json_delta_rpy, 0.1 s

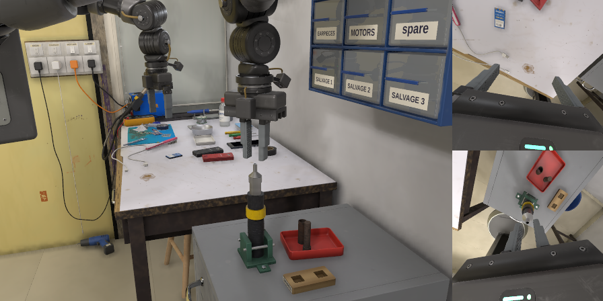R 508 -183 236, 0 0 -100, 40 -92 0, 24. L 541 344 238, 0 0 -100, 0 -100 0, 110. Base. Camera 72 -749 460, 52 80 -29, 83 -55 -3

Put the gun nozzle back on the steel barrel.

{"right": {"position": {"x": -4.8, "y": -0.6, "z": 9.6}, "grip": 0.58}}
